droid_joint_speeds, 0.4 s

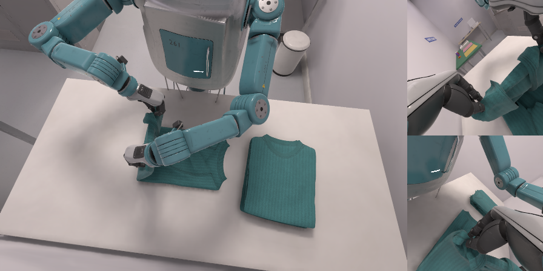R joints 79 35 -73 116 92 -69 -19, 368 -36 243, 0 -4 -100, -9 99 -4, 0, tips 14 33 125, 21 47 125, 2 47 125. L joints 70 10 -47 70 73 -78 -33, 558 -2 246, 2 -7 -100, -23 97 -8, 0, tips 16 -34 125, 22 -50 126, 2 -48 126. Torso joints 354. Base. Camera 672 225 860, -38 -11 -92, -29 96 1

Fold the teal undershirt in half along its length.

[-0.09, -0.32, -0.18, -0.12, -0.33, 0.10, 0.19, 1.00, 0.000, 0.000, 0.000, 0.000, 0.000, 0.000, 0.000, 0.000, 0.000, -0.32, 0.26, 0.18, 0.23, 0.05, 0.06, -0.20, 1.00, 0.000, 0.000, 0.000, 0.000, 0.000, 0.000, 0.000, 0.000, 0.000, 0.002, 0.000, 0.000, 0.000]
